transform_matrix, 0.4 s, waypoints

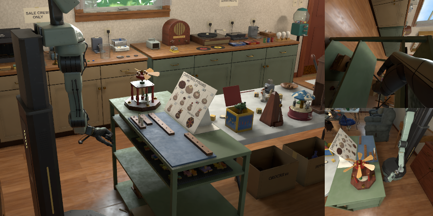R 431 410 574, 61 -46 -64, 60 80 0, 16, tips 19 32 149, 20 81 150, 8 52 90, -13 48 80. Base. Camera -416 -1707 1772, 47 79 -38, 86 -51 1
matrix: -0.516 0.599 0.612 0.431 0.384 0.800 -0.460 0.410 -0.766 -0.002 -0.643 0.574; gripper: 0.016; thumb: 0.019 0.032 0.149; index: 0.020 0.081 0.150; middle: 0.008 0.052 0.090; ring: -0.013 0.048 0.080
base: 0.000 0.000 0.000

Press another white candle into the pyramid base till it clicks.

matrix: -0.518 0.597 0.612 0.431 0.385 0.802 -0.457 0.410 -0.764 -0.001 -0.645 0.475; index: 0.019 0.082 0.150; middle: 0.008 0.052 0.089
